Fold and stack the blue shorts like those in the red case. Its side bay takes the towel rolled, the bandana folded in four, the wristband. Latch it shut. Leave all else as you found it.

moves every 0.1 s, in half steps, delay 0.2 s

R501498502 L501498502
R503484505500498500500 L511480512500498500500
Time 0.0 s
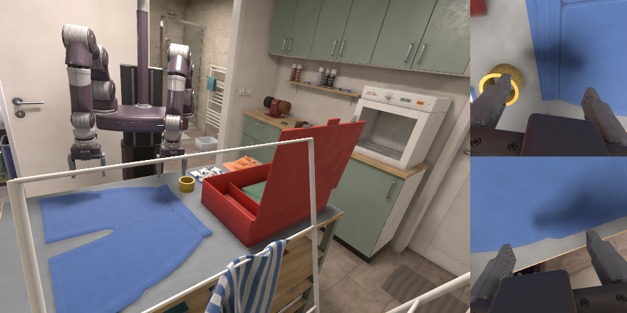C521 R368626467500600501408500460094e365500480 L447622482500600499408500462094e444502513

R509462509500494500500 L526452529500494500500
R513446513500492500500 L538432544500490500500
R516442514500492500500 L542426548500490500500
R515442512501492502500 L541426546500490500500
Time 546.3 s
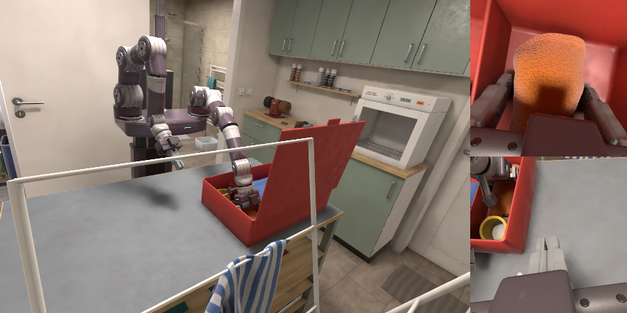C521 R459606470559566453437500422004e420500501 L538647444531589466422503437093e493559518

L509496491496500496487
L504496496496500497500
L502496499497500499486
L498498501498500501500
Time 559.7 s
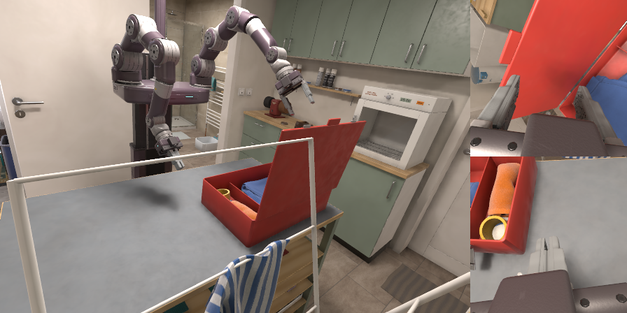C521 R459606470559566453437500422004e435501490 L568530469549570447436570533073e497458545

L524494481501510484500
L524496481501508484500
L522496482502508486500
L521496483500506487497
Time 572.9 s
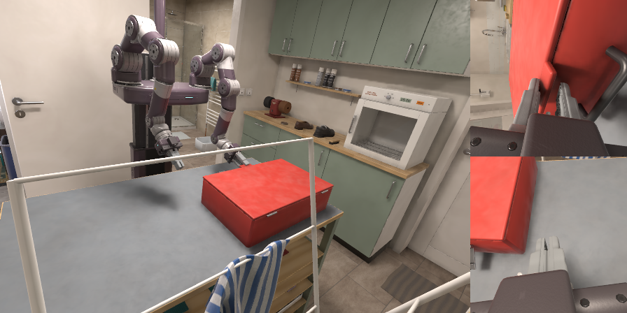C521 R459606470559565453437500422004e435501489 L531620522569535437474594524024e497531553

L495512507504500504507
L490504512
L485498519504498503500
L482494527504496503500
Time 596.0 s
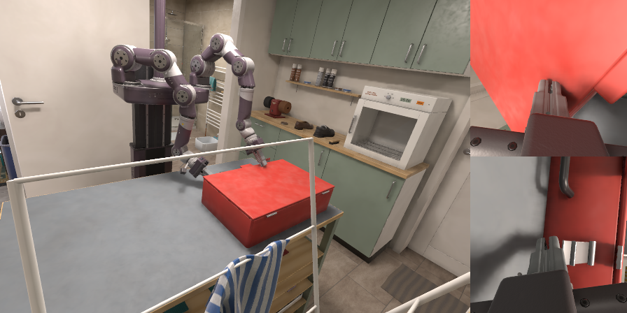C521 R494639510583548472545412485004e448542527 L553615523555574461439568542003e510505553

R498478501498500492500e509496504 L498516501e505510497
R500478500496500493500 Le501512497
R502478499496500493500
R503480496499500494500
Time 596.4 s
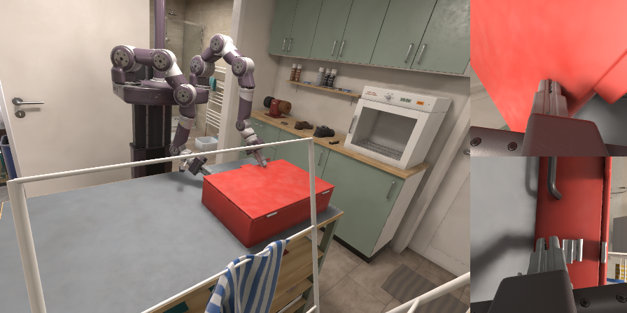C521 R493634511586542471539409486004e449541528 L553615523556574461439568542003e511505553

R503480496499500494500
R504480496497500495500
R504482496498500496500
R505482493498500496500
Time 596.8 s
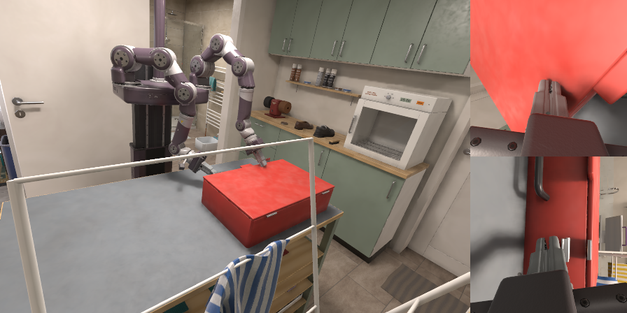C521 R493629511588537470535407488004e449540528 L553616523556573461440568542002e510505553

R505484493
R505486493
R505486493
R507486492
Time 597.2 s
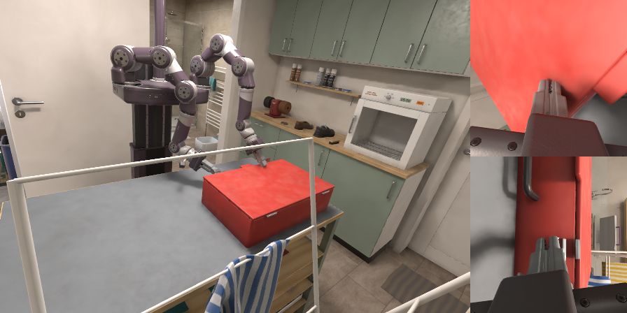C521 R494626510589535470533406489004e450538527 L553616523556573461440568542002e510505553

R509486491
R510486488
R508490489
R508492489
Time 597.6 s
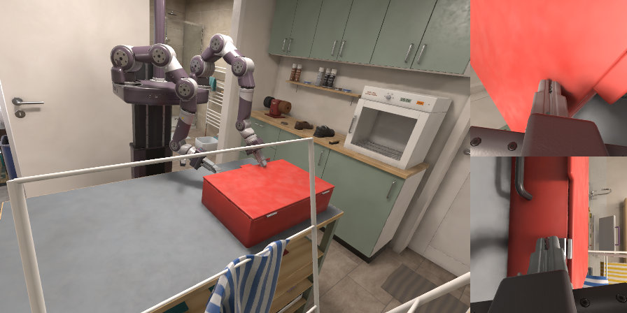C521 R495623508589535469533406489004e451535526 L553615523556573461440568542002e510505553

R509490491
R509492491
R509494491
R508494489
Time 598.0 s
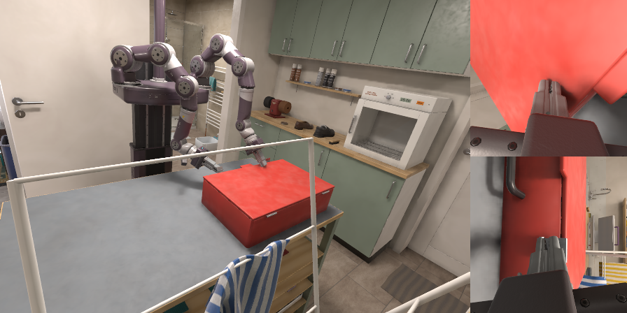C521 R497621506589535469533406489004e451532524 L553615523556573461440568542002e510505553

R506496490
R507498492
R507498492
R505498493
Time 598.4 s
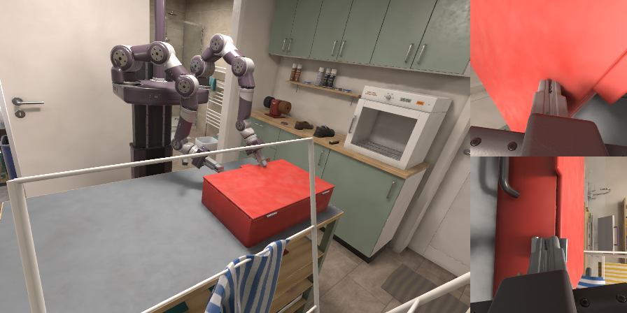C521 R498620505589534470533406489004e452531522 L553615523556573461440568542002e510505553

R506498495
R506498495
R506498495
R507498492
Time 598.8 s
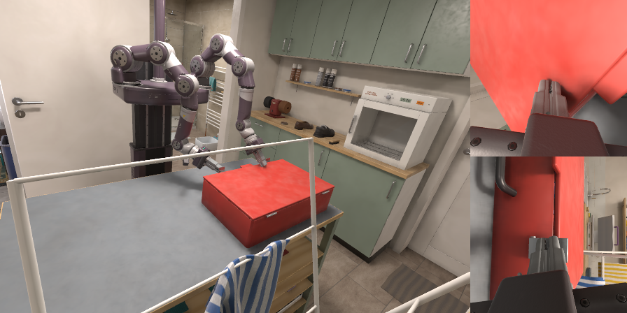C521 R499619503589535470533406489004e452531520 L553615523556573461440568542002e510505553

hold
hold
hold
hold
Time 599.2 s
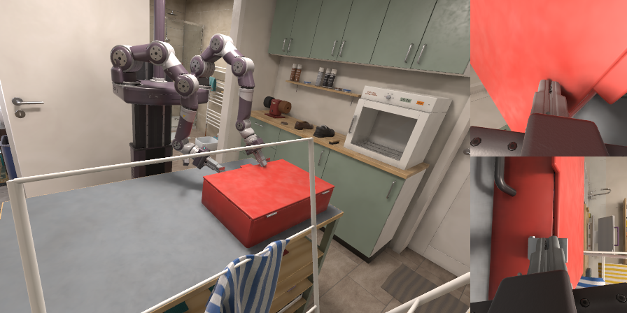C521 R499619503589535470533406489004e452531520 L553615523556573461440568542002e510506553

R507500492
R509500491
R509498491
R511498490
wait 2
R509500491
